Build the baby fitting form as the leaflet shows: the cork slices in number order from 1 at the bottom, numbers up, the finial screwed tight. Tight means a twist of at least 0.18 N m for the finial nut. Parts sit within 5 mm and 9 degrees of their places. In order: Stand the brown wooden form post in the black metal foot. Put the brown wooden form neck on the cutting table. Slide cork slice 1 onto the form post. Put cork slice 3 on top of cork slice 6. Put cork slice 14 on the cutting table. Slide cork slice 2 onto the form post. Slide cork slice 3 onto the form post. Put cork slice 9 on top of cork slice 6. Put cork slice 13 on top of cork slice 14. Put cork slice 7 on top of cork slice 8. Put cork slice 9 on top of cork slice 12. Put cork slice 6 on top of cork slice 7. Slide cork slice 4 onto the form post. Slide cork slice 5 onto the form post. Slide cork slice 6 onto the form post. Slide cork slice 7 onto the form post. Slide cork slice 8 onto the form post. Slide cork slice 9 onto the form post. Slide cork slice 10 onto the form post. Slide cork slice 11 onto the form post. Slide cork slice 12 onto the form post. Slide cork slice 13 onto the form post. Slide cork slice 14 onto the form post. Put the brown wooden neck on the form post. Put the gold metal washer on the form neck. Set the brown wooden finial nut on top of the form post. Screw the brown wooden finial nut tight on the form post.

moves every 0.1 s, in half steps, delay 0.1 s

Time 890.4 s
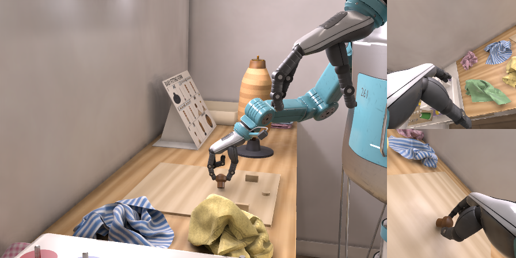C514 R524615576498600497400498500016t515525624i516568625m507544563e607567623 L547530424500600500599500513096t515512623i521394624m504394625e612524383

R501498492539500500500
R500498491539498500500
R500500491537498501500
R501502494537500501500
R501504494532500501500
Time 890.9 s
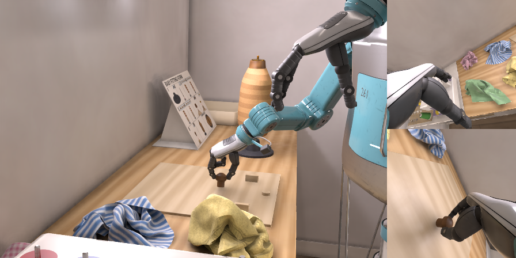C514 R524614575496595532400496499016t515525624i516567625m507544563e600573614 L547530424500600500599500513096t515512623i521394624m504394625e612524383

R501504494524500500500
R501508498515500500500
R501512498
R500510500503500499500
R500504500
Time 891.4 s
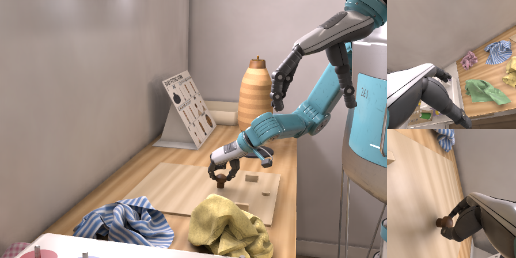C514 R524615575496587550400496498016t515525624i516567625m507544563e597575608 L547530424500600500599500513096t515512623i521394624m504394625e612524383

hold
hold
Rt500506499i500494499
Rt500501500i500499500
Rt500499500i500501500
Rt500498500i500501500
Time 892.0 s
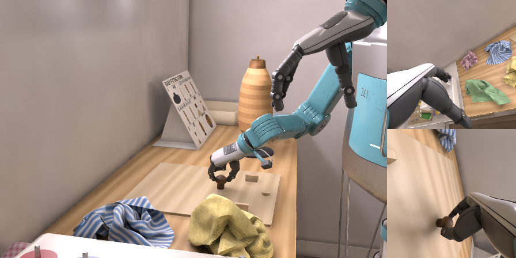C514 R524616575496586550400497498017t515524625i515568626m507544563e597575608 L547530424500600500599500513096t515512623i521394624m504394625e612524383

Rt500498500i500502500
Rt500498500i500503500
Rt500493500i500508500m500499504
Rt500493500m500500506
Ri500506500m500500506
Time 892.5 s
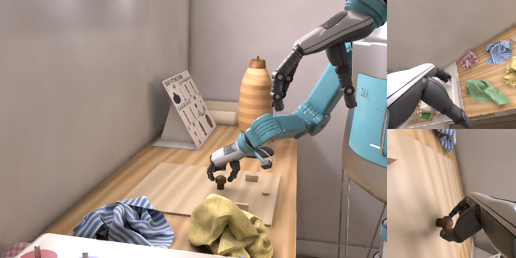C514 R524616575496586550400497498024t515520625i515574626m507544565e597575608 L547530424500600500599500513096t515512623i521394624m504394625e612524383

Rm500500506
Rm500500505
hold
hold
Rm500500501
hold
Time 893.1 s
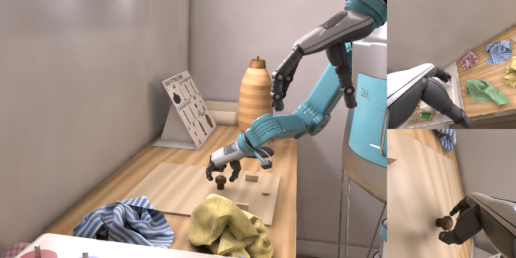C514 R524616575496586550400497498030t515516625i515578626m507544574e597575608 L547530424500600500599500513096t515512623i521394624m504394625e612524383

hold
R499500502489500500500
R498498504479498497500
R500498504473498497500
R500498504469498495500e512482536
R499498506467498496500
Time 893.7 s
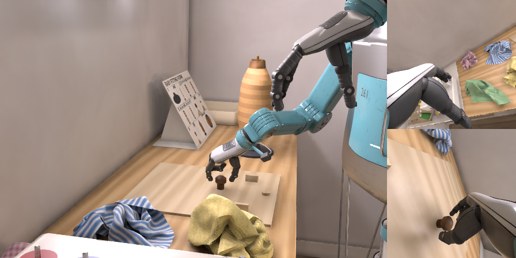C514 R524616575497593536400498498030t515516625i515578626m507544574e599574611 L547530424500600500599500513096t515512623i521394624m504394625e612524383

R499498506469498497500
R499498506469500497500
R500498504468500499500
R499500506472500499500
R500500504478500499500
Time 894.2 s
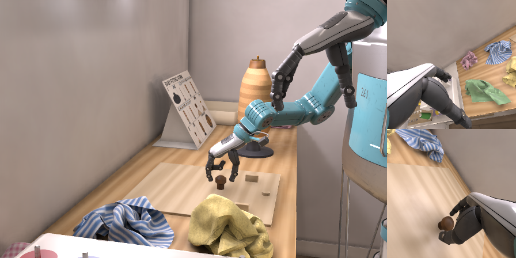C514 R524616575500600508400500497030t515516625i515578626m507544574e603569620 L547530424500600500599500513096t515512623i521394624m504394625e612524383

R499500502487500501500
R500500500
hold
hold
R499502502
R498502504
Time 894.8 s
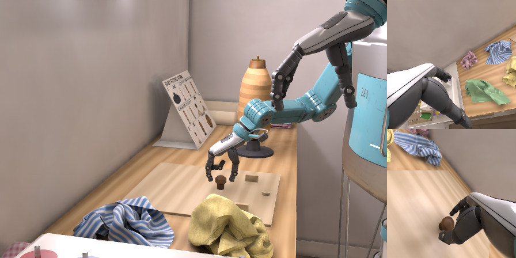C514 R524616575500600500400500497030t515516625i515578626m507544574e606567623 L547530424500600500599500513096t515512623i521394624m504394625e612524383

R498502504
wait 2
Rt500503500i500497500
Rt500509500i500491500
Rt500512500i500488500
Rt500512500i500488500
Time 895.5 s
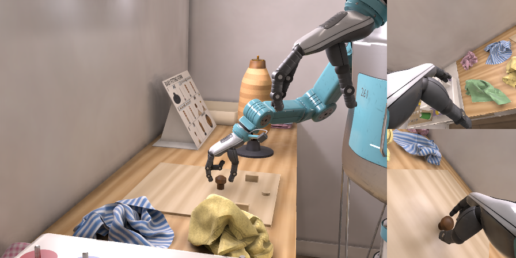C514 R524616576500600500400500497026t515518625i515575626m507544574e606567623 L547530424500600500599500513096t515512623i521394624m504394625e612524383

Rt500503499i500496499
Rt501506498i501493498m500500498
Rt501511497i502489497m500500497
Rt501513497i502488497
Rt501513497i502487497m500500497
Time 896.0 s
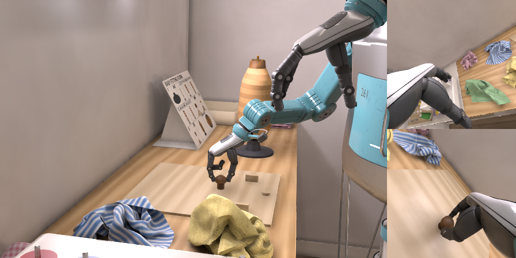C514 R524616576500600500400500497016t515525624i515568625m507544572e606567623 L547530424500600500599500513096t515512623i521394624m504394625e612524383

Rt501513497m500500497
Rm500500497
Rm500500497
hold
Rm500500497
R497494501
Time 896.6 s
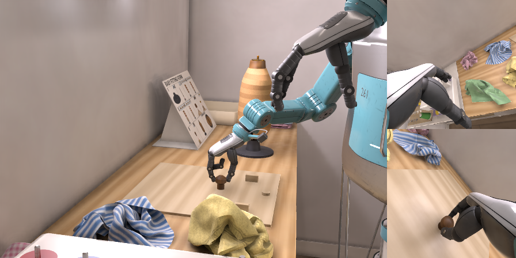C514 R524616576500600500400500497016t515525624i516567625m507544567e606567623 L547530424500600500599500513096t515512623i521394624m504394625e612524383

R493486501m500500497
R481472504
R470462509
R462448516m500501499
R464438528
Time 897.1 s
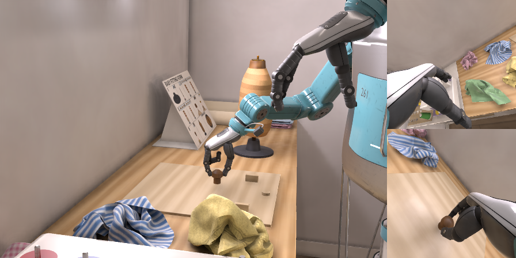C514 R520611577500600500400500497016t515525624i516567625m507544564e602566624 L548530424500600500599500513096t515512623i521394624m504394625e612524383

R486430551
R514426567
R531426577500498500500
R538430578
R538432576
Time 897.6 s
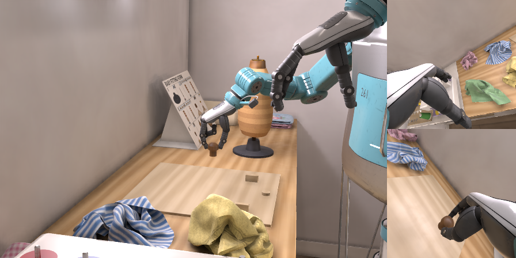C514 R519592591499600500400499497016t515525624i516567625m507545563e602553635 L547530424500600500599500513096t515512623i521394624m504394625e612524383

R536432571502498501500e557436539
R536430571e564482513
R538430576500500500500
R541432581
R541432581502500501500
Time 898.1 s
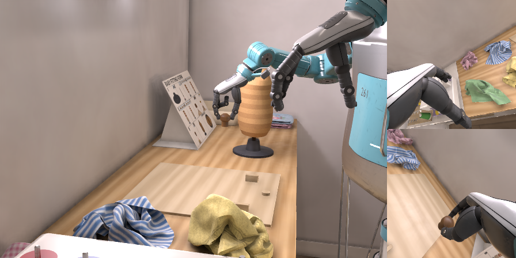C514 R529573611498600500400498495016t515525624i516567625m507545563e618541643 L547530424500600500599500513096t515512623i521394624m504394625e612524383

R539432579
R539432579
R541432581
R541432581501500498500
R539430579
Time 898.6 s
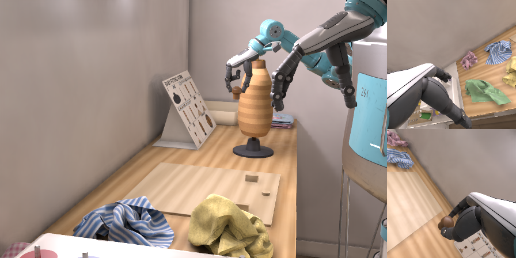C514 R539555631497600501400497494016t515525624i516567625m507545563e626543642 L547530424500600500599500513096t515512623i521394624m504394625e612524383

R539430579500500500500t502513497i501488497
R539432579500500500500
R541434581
R541432581500500500500
R541434581
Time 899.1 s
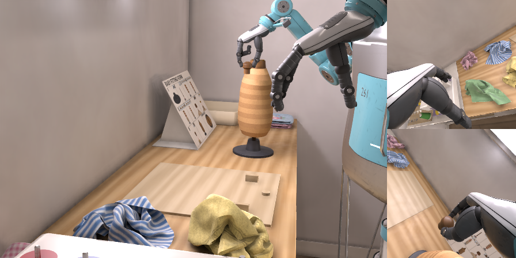C514 R550536652496600501400496493016t516525624i515567625m507545563e624538644 L547530424500600500599500513096t515512623i521394624m504394625e612524383

R540444583e491454516
R541456586503500499500e500448515
R536474582e500458511
R530492570e499472506
R521504551e497486503
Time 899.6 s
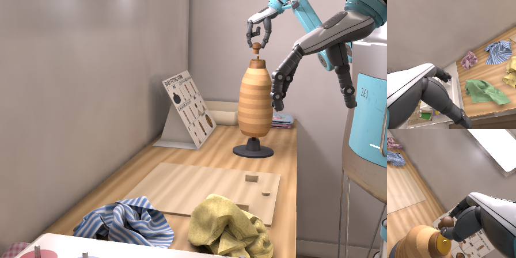C514 R560521673495600501400495492016t516525624i515567625m507545563e622527648 L548530424500600500599500513096t515512623i521394624m504394625e612524383

R512504532
R506502516
R504502506
hold
hold
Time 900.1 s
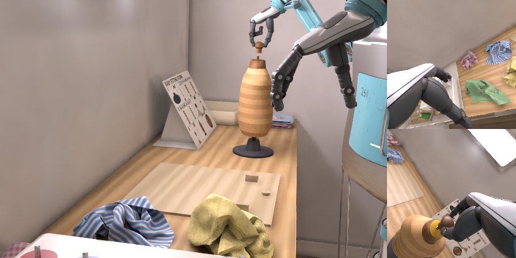C514 R563522681496600502400496493016t516525624i515567625m507545563e621525648 L547530424500600500599500513096t515512623i521394624m504394625e612524383

hold
hold
R499500502
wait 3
R500502500
R497506501
R497510501
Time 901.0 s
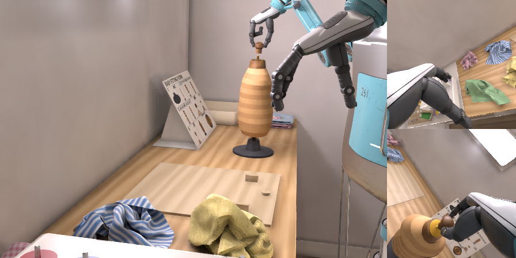C514 R563522681496600502400496493016t516525624i515567625m507545563e621525648 L547530424500600500599500513096t515512623i521394624m504394625e612524383

R497510501
R500508500
R500506500
R500506500
R500508500
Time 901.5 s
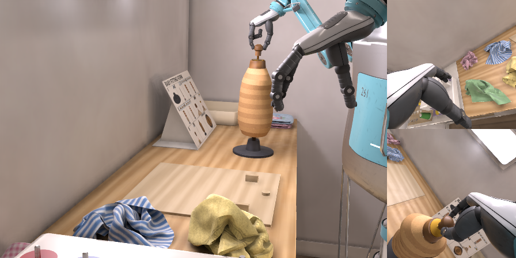C514 R562524682496600502400496493016t516525624i515567625m507545563e622526648 L548530424500600500599500513096t515512623i521394624m504394625e612524383

R500500500
hold
hold
hold
hold
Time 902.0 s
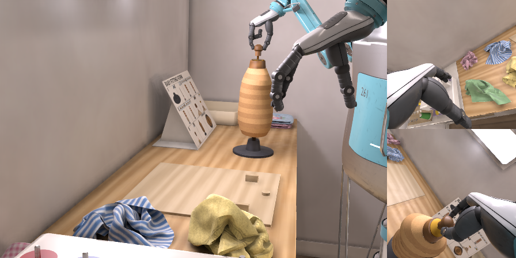C514 R562524682496600502400496493016t516525624i515567625m507545563e622526648 L547530424500600500599500513096t515512623i521394624m504394625e612524383

hold
Rt500513497i502487497
hold
hold
R500490500
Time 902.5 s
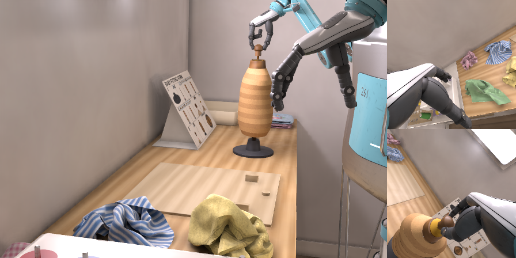C514 R562524682496600502400496493016t515526624i516568626m507545563e622526648 L547530424500600500599500513096t515512623i521394624m504394625e612524383

R500482500
R500486500
hold
hold
hold
R501500498
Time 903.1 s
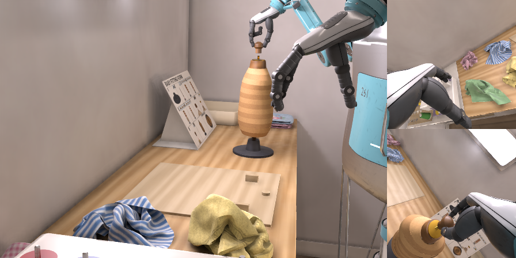C514 R562522682496600502400496493016t515526624i516568626m507545563e621524648 L547530424500600500599500513096t515512623i521394624m504394625e612524383

R503504499505500502500
R503508497512500503500
R503510497510500502500
R501508498
R500508500
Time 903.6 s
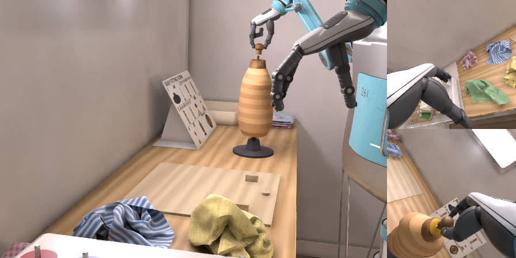C514 R563523681494600508400495493016t515526624i516568626m507545563e623527647 L548530424500600500599500513096t515512623i521394624m504394625e612524383

R500508500
R500508500
R500508500
R500508500
R500508500
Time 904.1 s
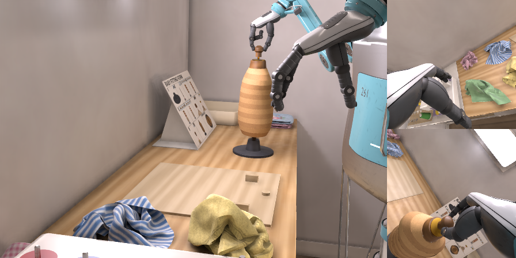C514 R563526681494600508400495492016t515526624i516568626m507545563e623529647 L547530424500600500599500513096t515512623i521394624m504394625e612524383

R500506500
R500504500
R500504500
R500500500
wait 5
Rt501512497
Rt501506499i501494499
Rt500499500i500501500
hold
Rt500498500i500501500
Rt500498500i500502500
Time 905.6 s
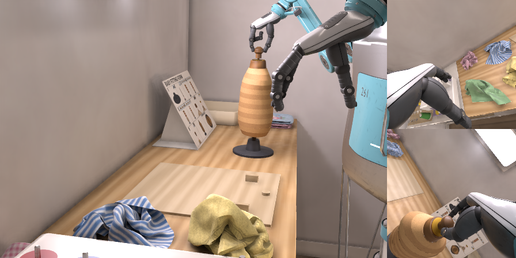C514 R563526681494600508400495493019t515524624i516570626m507545563e624529647 L547530424500600500599500513096t515512623i521394624m504394625e612524383

Rt500497500i500503500
Rt500496500i500504500
Rt500498500m500499504
Rm500498507
Rm500498508
R500500500498500499500i499500499m499500506
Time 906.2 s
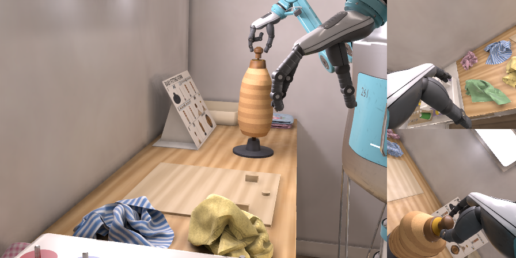C514 R563526681494600508400495493023t515520624i516574626m507543568e624529647 L547530424500600500599500513096t515512623i521394624m504394625e612524383

R497500501493500495500m499501504
R497500501490500493500m500501503
R497500501489500491500m500500502
R497500501492500492500
hold
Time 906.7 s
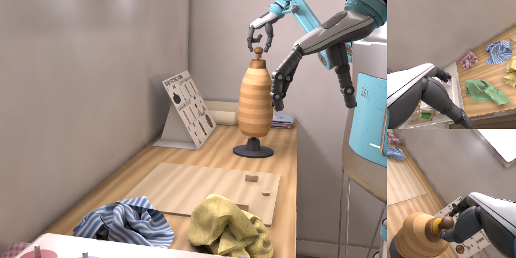C514 R562526681500600501400500493023t515521624i515574625m506543574e622526648 L547530424500600500599500513096t515512623i521394624m504394625e612524383

hold
hold
Rt500505500i500496500
hold
hold
Rt500504500i500496500
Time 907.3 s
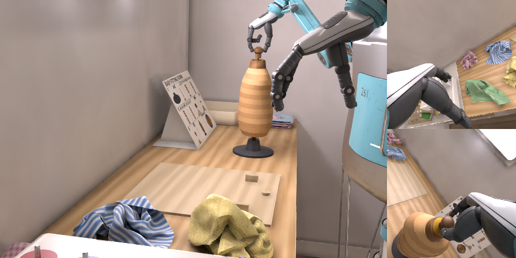C514 R562527681500600500400500493018t515524624i515571625m506543574e621526648 L547530424500600500599500513096t515512623i521394624m504394625e612524383

hold
Rt501500500i500499500
Rt501504499i501496499m500500499
Rt500508498i501492498m500500497
Rt500510498i501491498
Rt500510498i501491498m500500497
Rm500500497
Rm500500497
Rm500500497
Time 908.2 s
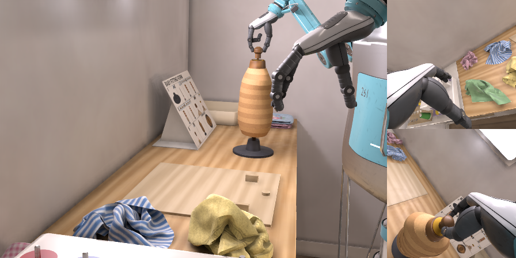C514 R562527681500600500400500493015t515527624i515569625m506543569e621526648 L547530424500600500599500513096t515512623i521394624m504394625e612524383

hold
Rm500500497
hold
hold
Rm500501498
hold
hold
Rm500501498
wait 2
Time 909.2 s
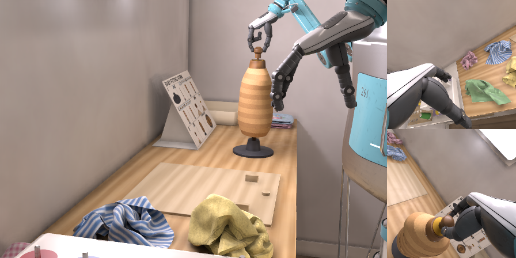C514 R562527681500600500400500493015t515527624i515569625m506545563e621526648 L547530424500600500599500513096t515512623i521394624m504394625e612524383

Rm500500501
Rt500499500i500501500m500499503
Rt499495500i500505500
Rt494496500i505504500m500500503
Rt488500500i512500500m500500502
Rt483506500i516494500m500500502
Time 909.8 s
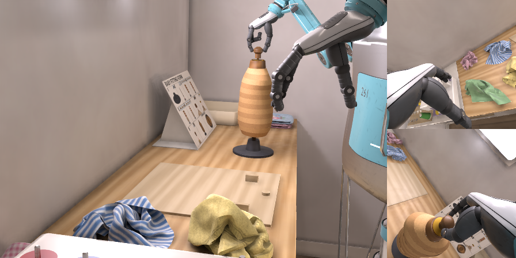C514 R562527681500600500400500493021t512523624i518573625m506544566e621526648 L547530424500600500599500513096t515512623i521394624m504394625e612524383

Rt485509500i515492500m500500502
Rt493510500i507491500m500500502
Rt503511500i499490499
Rt509513499i493488497m500500501
Rt511508500m500500501
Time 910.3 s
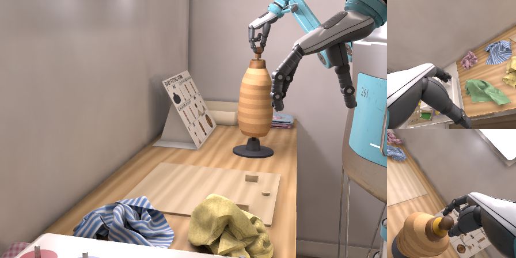C514 R562527681500600500400500493004t498534625i533562625m506544568e621526648 L547530424500600500599500513096t515512623i521394624m504394625e612524383

Ri494492497
Rt511505499i494493497
Rt512506498i493493497
Rt513507497i492493497
Rt513508497i491493497
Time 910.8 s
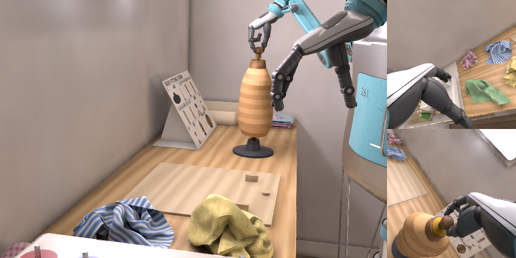C514 R562527681500600500400500493009t503530625i528564625m506544569e621526648 L547530424500600500599500513096t515512623i521394624m504394625e612524383

Rt513510497i491492497m500500501
Rt512511497i492491497
Rt510513496
Rt505501499i496501500
Rt502498499i498504500
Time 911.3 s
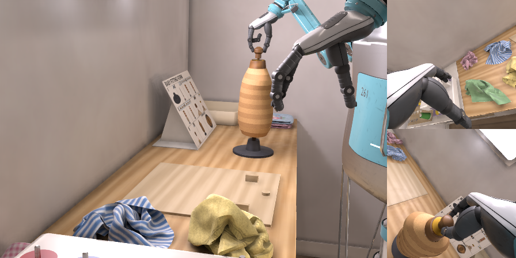C514 R562527681500600500400500493015t516526625i515569625m506544570e621526648 L547530424500600500599500513096t515512623i521394624m504394625e612524383

Rt501496499i499505500
Rt498497500i502504500
Rt490499500i509501500
Rt483504500i516496500
Rt481508500i517492500
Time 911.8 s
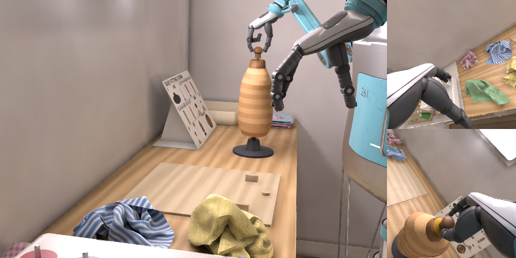C514 R562526681500600500400500493021t511523624i520574625m506544570e621526648 L547530424500600500599500513096t515512623i521394624m504394625e612524383

Rt488509500i511491500
Rt498511500i502490499
Rt507513500i495488498
Rt510513499i493488497
Rt510507500i494492498
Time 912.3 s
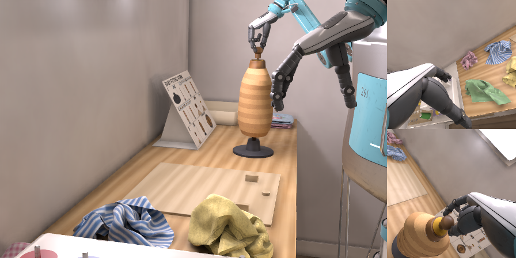C514 R562527681500600500400500493004t498534625i532562625m506544570e621526648 L547530424500600500599500513096t515512623i521394624m504394625e612524383

Rt510506499
Rt511505499i493493497
Rt512506498i492493497
Rt513507498i491494497
Rt514509497i491493497
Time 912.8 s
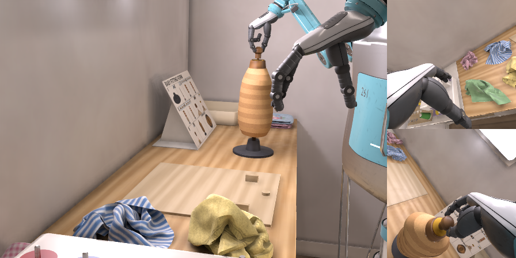C514 R562527681500600500400500493010t503530625i526565625m506544570e621526648 L547530424500600500599500513096t515512623i521394624m504394625e612524383

Rt514511497i493492497
Rt512512496i494490497
Rt509513496
Rt503499499i497502500
Rt501496499i499505500
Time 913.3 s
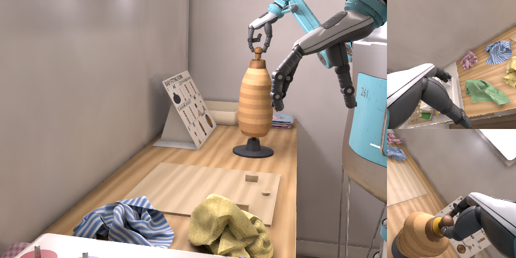C514 R562527681500600500400500493015t517526625i515569625m506544570e621526648 L547530424500600500599500513096t515512623i521394624m504394625e612524383

R500500500t499496500i500505500
Rt493498500i506503500
Rt485502500i513498500
Rt481507500i518493500
Rt485509500i514491500
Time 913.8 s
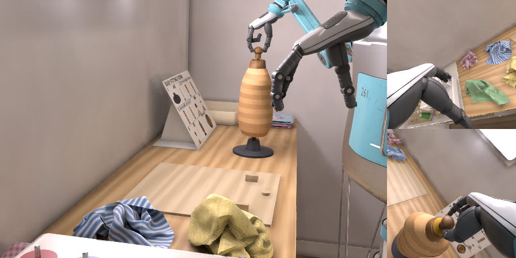C514 R562527681500600500400500493020t507523624i523572625m506544570e621526648 L547530424500600500599500513096t515512623i521394624m504394625e612524383

Rt494510500i506491499
Rt504512499i497489498
Rt509513499i493488497
Rt511508500i494491498
Rt510506500i494493498
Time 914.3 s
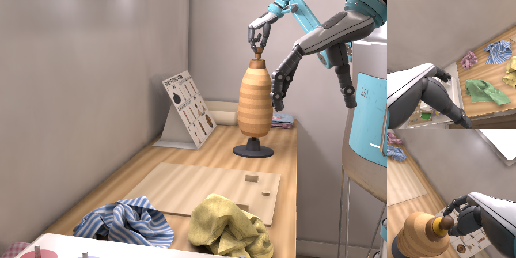C514 R562527681500600500400500493003t499535624i531562624m506544570e621526648 L547530424500600500599500513096t515512623i521394624m504394625e612524383

Rt511506500i494493498
Rt512506498i493493497
Rt513507498i492493497
Rt513508497i491493497
Rt513510497i491492497
